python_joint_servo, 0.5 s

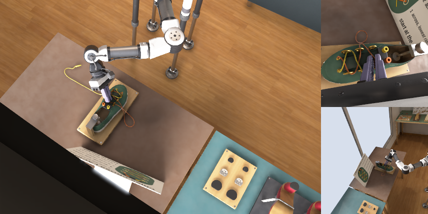R joints -49 89 91 103 133 103 -144, 832 100 117, 40 56 -72, 89 -6 44, 6. Torso joints 631. Base. Camera 1322 504 1699, -34 -10 -93, -48 87 8
arm.servo_j([-0.848, 1.548, 1.584, 1.796, 2.327, 1.793, -2.521])
arm.gripper.move(0.006)
torso.move(0.631)
base.move(0.000, 0.000, 0.000)

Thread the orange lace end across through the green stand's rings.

arm.servo_j([-0.873, 1.574, 1.587, 1.810, 2.269, 1.728, -2.528])
arm.gripper.move(0.000)
